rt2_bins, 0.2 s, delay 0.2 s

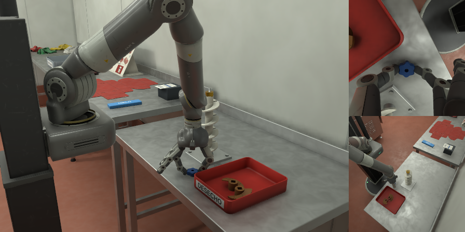R 445 -69 26, 0 0 -100, -80 60 0, 36, tips 0 -31 175, 30 117 163, 0 28 178, -30 116 164. Camera -141 -956 610, 47 82 -33, 86 -50 -1

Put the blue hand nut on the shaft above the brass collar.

0 129 130 150 128 128 128 220 128 128 128 128 124 130 128 128 128 128 123 131
